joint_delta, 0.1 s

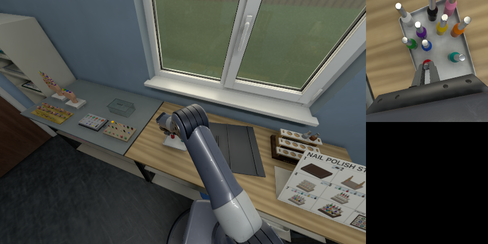R joints -49 69 59 -23 42 67, 518 433 65, 34 -2 -94, -3 -100 0, 14. Torso joints 547. Base. Camera 15 181 810, 63 21 -75, 32 -95 0

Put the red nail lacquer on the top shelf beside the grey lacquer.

R499491507496500504495
